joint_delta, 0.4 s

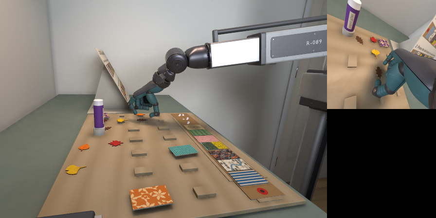R joints 21 80 129 -19 -48 33, 696 -275 893, -2 1 -100, 71 -70 -2, 28, tips 16 15 107, 16 81 107, 7 36 87, -8 32 78, -18 32 70. Torso joints 706. Base. Camera 880 365 1100, -37 -89 -26, -93 36 5

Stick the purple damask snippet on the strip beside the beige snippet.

R567512597797531004501t500501500i500500500m500500500r500499499l500500500 B500500500
